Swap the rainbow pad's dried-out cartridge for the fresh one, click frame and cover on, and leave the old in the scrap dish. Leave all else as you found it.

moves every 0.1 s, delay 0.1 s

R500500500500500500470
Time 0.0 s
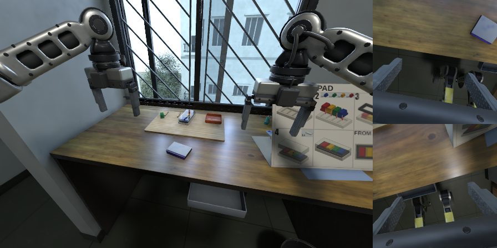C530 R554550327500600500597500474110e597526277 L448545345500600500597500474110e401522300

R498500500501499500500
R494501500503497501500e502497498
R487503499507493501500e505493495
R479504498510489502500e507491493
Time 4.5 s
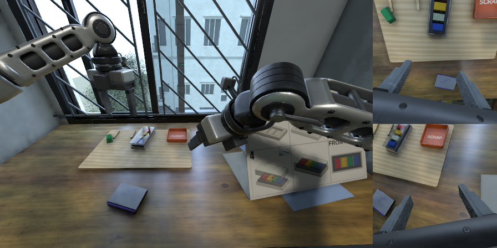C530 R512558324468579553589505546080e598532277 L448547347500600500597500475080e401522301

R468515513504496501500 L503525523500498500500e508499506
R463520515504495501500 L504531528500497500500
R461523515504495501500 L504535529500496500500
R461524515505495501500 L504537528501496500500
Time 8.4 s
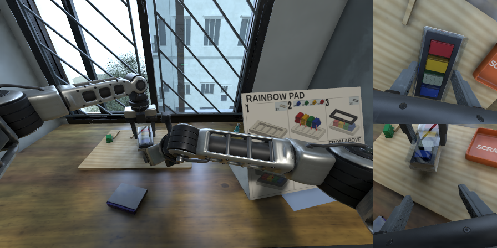C530 R475582338457570557580500560080e569546289 L458582364500600500595500532060e411530309

L507499487500480500500
L506500490500484500500
L504500493500489499500
L503500496499494499500
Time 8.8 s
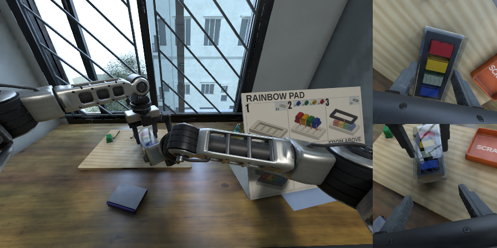C530 R475582338457570557580500560080e569546289 L461582358500600500582500557060e409529308

hold
L501499499500499500500
hold
hold
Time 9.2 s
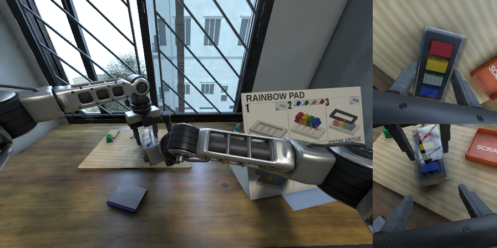C530 R475582338457570557580500560080e569546289 L461582357500600500580500560060e409530308

hold
R499502502
R497504504
R495508508
R494510511
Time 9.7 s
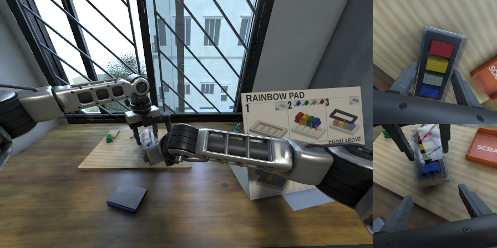C530 R475582339457570557580500560080e568547289 L461582357500600500580500560060e409530308

R494510510
R495509508
R496507506 L500500500
R497504503
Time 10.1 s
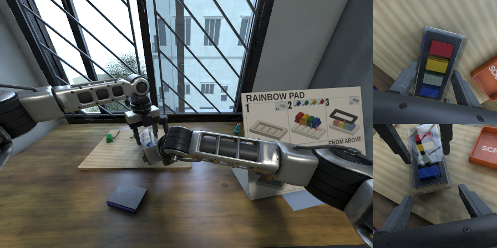C530 R472587344457570557580500560080e564548289 L461582357500600500580500560060e409530308

hold
R500500501
R500500501500500500460
R500500500500500500460
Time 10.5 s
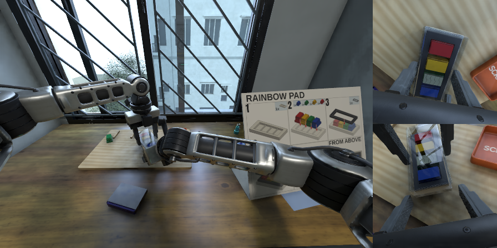C530 R471588345457570557580500560080e563549289 L461582357500600500580500560060e409530308

R500500499500500500460
R501500500500500500490
R501500500500500500490
R501500500500500500490
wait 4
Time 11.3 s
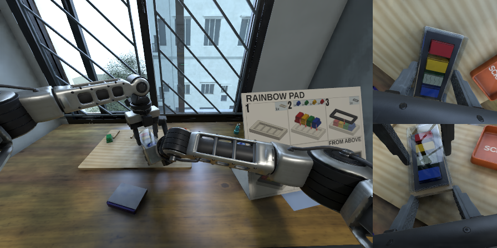C530 R471588344457570557580500561059e563549289 L461582357501600500580500560060e409530308

L499496500
L499491500
L499486500
L498486499
R499499500 L488489496
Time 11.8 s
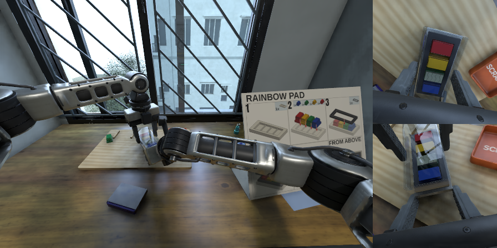C530 R471588345457570557580500560059e563549289 L461580357500600500580500560060e409529308

L475493493
L463497490
L457500488
L458504488e472501475
